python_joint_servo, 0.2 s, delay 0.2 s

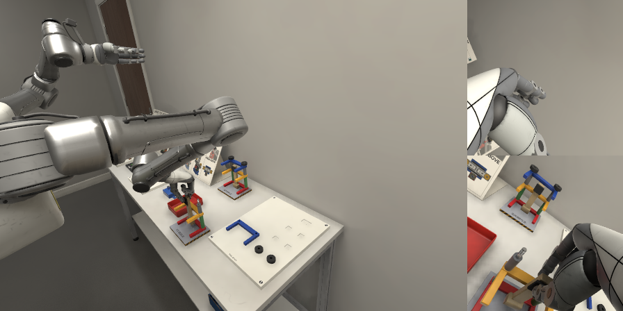R joints 81 34 -112 127 35 -92 143, 515 -58 154, 2 -3 -100, 95 -32 3, 3, tips 16 37 134, 18 63 136, 7 48 67, -11 46 60. L joints 72 66 -20 130 -133 85 -31, 582 134 694, 66 -75 -11, -74 -67 12, 104, tips 9 10 133, 25 -112 135, 7 -113 135, -11 -113 131. Torso joints 895. Base. Camera 8 -705 684, 72 55 -42, 57 -81 -9
right.servo_j([1.416, 0.591, -1.960, 2.223, 0.605, -1.600, 2.498])
right.gripper.move(0.003)
right.move_thumb(0.016, 0.037, 0.134)
right.move_index(0.018, 0.063, 0.136)
right.move_middle(0.007, 0.048, 0.067)
right.move_ring(-0.011, 0.046, 0.060)
left.servo_j([1.254, 1.144, -0.348, 2.277, -2.313, 1.488, -0.549])
left.gripper.move(0.104)
left.move_thumb(0.009, 0.010, 0.133)
left.move_index(0.025, -0.112, 0.135)
left.move_middle(0.007, -0.113, 0.135)
left.move_ring(-0.011, -0.113, 0.131)
torso.move(0.895)
base.move(0.000, 0.000, 0.000)

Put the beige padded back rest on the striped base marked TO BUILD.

right.servo_j([1.405, 0.581, -1.963, 2.207, 0.602, -1.607, 2.502])
right.gripper.move(0.000)
right.move_thumb(0.020, 0.064, 0.123)
right.move_index(0.022, 0.036, 0.123)
right.move_middle(0.007, 0.048, 0.068)
right.move_ring(-0.011, 0.045, 0.061)
